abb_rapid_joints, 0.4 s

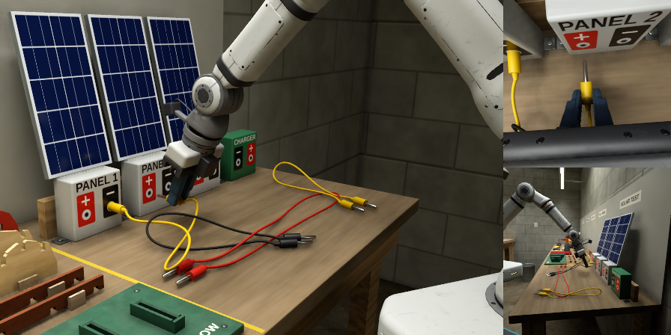R joints -32 36 101 2 19 -3, 596 343 53, 34 23 -91, 55 -84 -1, 15. Torso joints 430. Camera -330 595 375, 88 -39 -26, -39 -92 3
MoveAbsJ [-32.4,35.9,101.2,2.1,18.7,-2.6], vmax, fine, tool0;
g_MoveTo 14.6;
Set_torso [429.9];

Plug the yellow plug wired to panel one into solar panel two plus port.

MoveAbsJ [-32.4,39.1,95.1,1.8,21.7,-2.2], vmax, fine, tool0;
g_MoveTo 0.0;
